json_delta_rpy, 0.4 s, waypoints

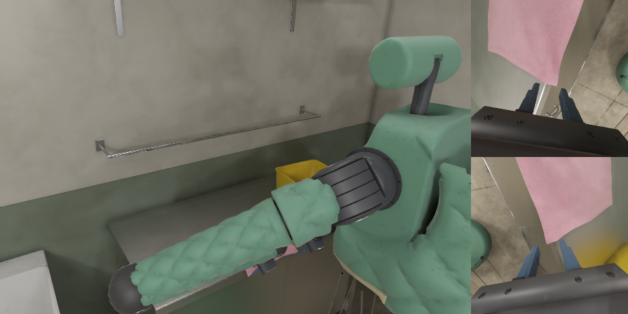R 454 -101 42, 54 -6 -84, 82 -21 54, 40. L 485 138 43, 54 -7 -84, -84 0 -54, 40. Base. Camera -270 881 948, 70 -59 -40, -64 -77 3

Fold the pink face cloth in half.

{"right": {"position": {"x": 0.1, "y": 6.5, "z": -3.8}, "rotation": {"roll": -4.3, "pitch": -4.5, "yaw": 4.7}}, "left": {"position": {"x": -1.9, "y": -4.7, "z": -4.5}, "rotation": {"roll": 3.1, "pitch": -5.5, "yaw": -4.6}}}
